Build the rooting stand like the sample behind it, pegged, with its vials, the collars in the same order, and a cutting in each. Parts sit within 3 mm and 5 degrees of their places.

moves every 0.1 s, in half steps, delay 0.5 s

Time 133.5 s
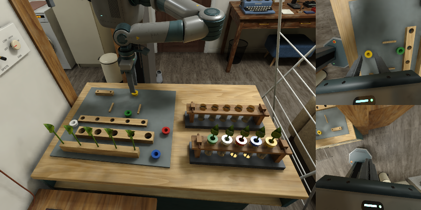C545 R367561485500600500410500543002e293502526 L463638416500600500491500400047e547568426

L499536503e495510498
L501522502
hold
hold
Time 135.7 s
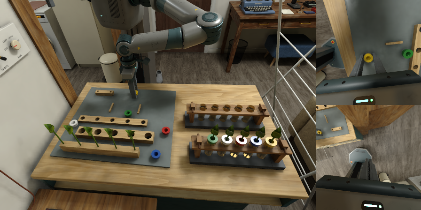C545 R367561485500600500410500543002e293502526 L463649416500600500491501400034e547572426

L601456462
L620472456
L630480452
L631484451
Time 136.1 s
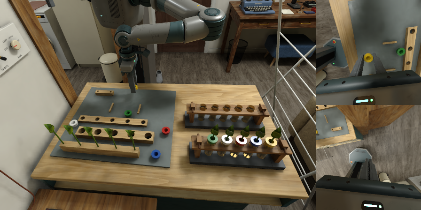C545 R367561485500600500410500543002e293502526 L464638415500600500491500400034e548569426

L629486450
L629486450497500499500
L629486450
L631484450
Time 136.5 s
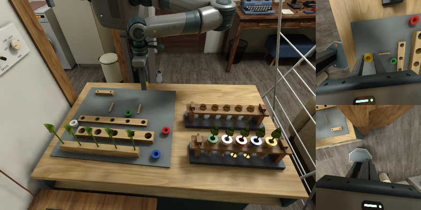C545 R367561485500600500410500543002e293502526 L481631409500600501491501400034e559563435

L631484450
L631484450
L631486451
L629484450
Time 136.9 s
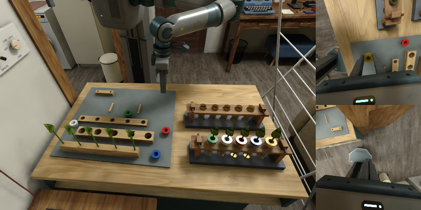C545 R367561485500600500410500543002e293503526 L503629400500600501491500400034e571560448

L629484450
L629484450
L630484452
L630484452
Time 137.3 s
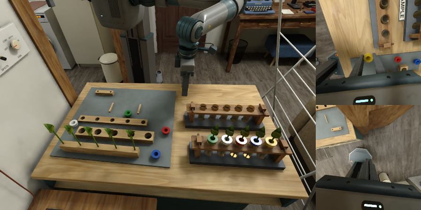C545 R367561485500600500410500543002e293503526 L525627391500600500491500400034e578558457

L629484450
L629486450
L628488449
L621492452
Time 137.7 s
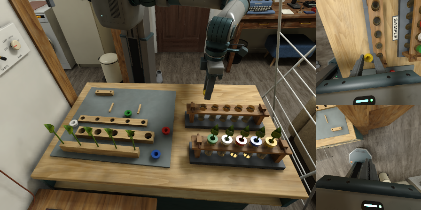C545 R367561485500600500410500543002e293503526 L548625383499600500491500400034e580556461

L591510463e472506457
Re500496496 L558526479e479504470
L527526491
hold
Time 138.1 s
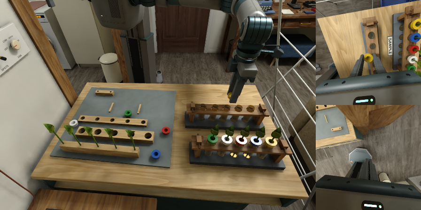C545 R367561485500600500410500543002e293503526 L570622374499600500491500400034e579557460

hold
hold
hold
hold
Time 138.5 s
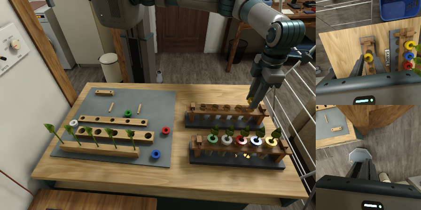C545 R367560485500600500410500543002e293502526 L585625368499600500491500400034e575558453

L499506503
L499516503
L499520503
L499520503
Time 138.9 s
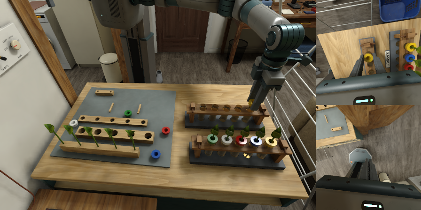C545 R367561485500600500410500543002e293502526 L586626368500600500491500400034e575558453

hold
hold
hold
L499498503500500500510
hold
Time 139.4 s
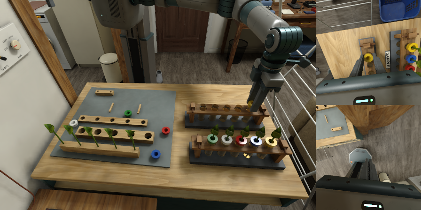C545 R367561485500600500410500543002e293502526 L586628368500600500491500400034e575558453

hold
hold
L499492503
L500472504
